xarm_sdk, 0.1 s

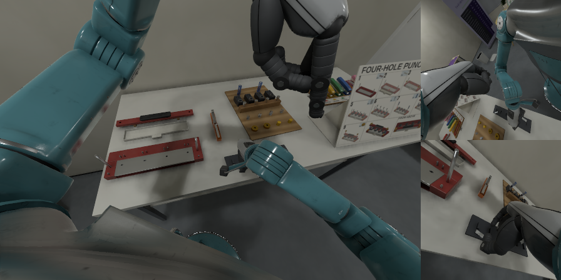R 431 2 42, 0 0 -100, 96 28 0, 12, tips 17 28 107, 17 66 108, 6 43 74. L 352 6 374, 2 -2 -100, 16 99 -1, 0, tips 26 -81 90, 21 -109 123, 6 -43 74. Base. Camera 174 24 487, 56 20 -80, 33 -94 0
right.set_servo_cartesian([431.1, 1.6, 42.1, -179.7, 0.0, 106.3])
right.set_gripper_position(105)
right.move_thumb(17.3, 27.8, 106.7)
right.move_index(17.3, 66.1, 108.0)
right.move_middle(6.5, 43.4, 73.8)
left.set_servo_cartesian([352.2, 5.6, 374.2, -179.2, 1.4, 170.8])
left.set_gripper_position(0)
left.move_thumb(26.2, -81.1, 89.9)
left.move_index(21.4, -109.1, 122.9)
left.move_middle(6.1, -43.2, 74.0)
base.move(0.0, 0.0, 0.0)

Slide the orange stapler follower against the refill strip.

right.set_servo_cartesian([429.4, 4.1, 17.1, -180.2, 0.0, 107.8])
right.set_gripper_position(98)
right.move_thumb(17.2, 28.8, 105.8)
right.move_index(17.3, 64.1, 107.0)
right.move_middle(6.5, 43.4, 72.8)
left.move_thumb(26.4, -82.8, 87.7)
left.move_index(21.4, -108.4, 123.3)
left.move_middle(6.1, -43.1, 74.1)
base.move(0.1, -0.1, 0.0)
